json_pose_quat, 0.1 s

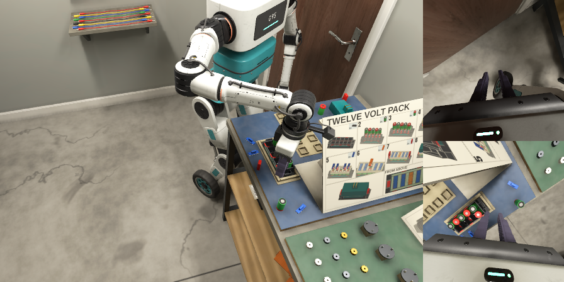R 500 -405 956, 0 1 -100, 20 -98 -1, 25. L 109 331 369, 0 0 -100, 57 -82 0, 30. Base. Camera 689 -947 1672, -45 50 -74, 74 67 0
{"right": {"position": [0.500, -0.405, 0.956], "rotation": [0.003, -0.995, -0.101, 0.000], "gripper": 0.025}, "left": {"position": [0.109, 0.331, 0.369], "rotation": [0.001, 0.955, 0.297, 0.001], "gripper": 0.030}, "base": [0.000, 0.000, 0.000]}

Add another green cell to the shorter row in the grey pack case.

{"right": {"position": [0.531, -0.448, 0.950], "rotation": [0.001, -0.995, -0.102, 0.000], "gripper": 0.032}, "left": {"position": [0.110, 0.331, 0.369]}}
